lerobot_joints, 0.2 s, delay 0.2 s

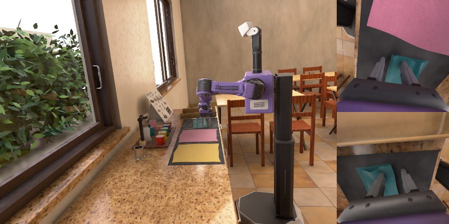R joints 66 50 105 112 -73 -109 -12, 469 -170 20, 5 2 -100, -96 -29 -5, 45. L joints 102 20 66 108 -65 -81 35, 420 16 21, 6 0 -100, 95 29 5, 44. Torso joints 789. Base. Camera 77 1702 543, 34 -91 -23, -94 -33 -10
{"right_j1.pos": 65.8, "right_j2.pos": 49.6, "right_j3.pos": 104.9, "right_j4.pos": 111.5, "right_j5.pos": -72.8, "right_j6.pos": -108.7, "right_j7.pos": -12.4, "right_grip.pos": 48, "left_j1.pos": 101.9, "left_j2.pos": 20.4, "left_j3.pos": 66.4, "left_j4.pos": 107.9, "left_j5.pos": -65.2, "left_j6.pos": -80.8, "left_j7.pos": 35.5, "left_grip.pos": 46, "t1.pos": 788.9, "forward.pos": 0.0, "left.pos": 0.0, "turn_left.pos": 0.0}

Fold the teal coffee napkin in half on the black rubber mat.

{"right_j1.pos": 65.2, "right_j2.pos": 49.5, "right_j3.pos": 104.6, "right_j4.pos": 111.1, "right_j5.pos": -73.9, "right_j6.pos": -107.8, "right_j7.pos": -13.0, "right_grip.pos": 48, "left_j1.pos": 101.4, "left_j2.pos": 20.1, "left_j3.pos": 66.0, "left_j4.pos": 107.5, "left_j5.pos": -66.0, "left_j6.pos": -80.2, "left_j7.pos": 35.4, "left_grip.pos": 46, "t1.pos": 788.9, "forward.pos": 0.0, "left.pos": 0.0, "turn_left.pos": 0.0}
